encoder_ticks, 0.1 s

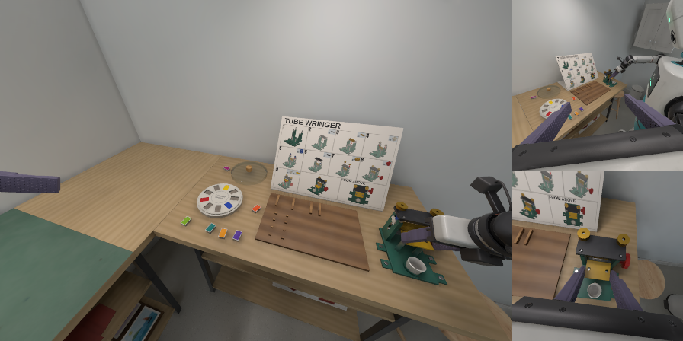R joints 98 86 -103 128 -118 69 59, 452 -391 82, 49 -10 -87, -20 -98 0, 59. L joints -29 56 83 127 -39 90 -12, 261 299 341, 44 -82 -38, -80 -54 25, 128. Torso joints 304. Base. Camera 157 9 489, 81 9 -58, 11 -99 0
3162,3027,879,3504,704,2835,2721,59,1717,2691,2995,3495,1608,3078,1910,128,304,0,0,2048

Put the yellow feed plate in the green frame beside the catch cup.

3159,3034,878,3503,709,2824,2710,49,1718,2691,2996,3496,1608,3078,1910,128,304,0,0,2048
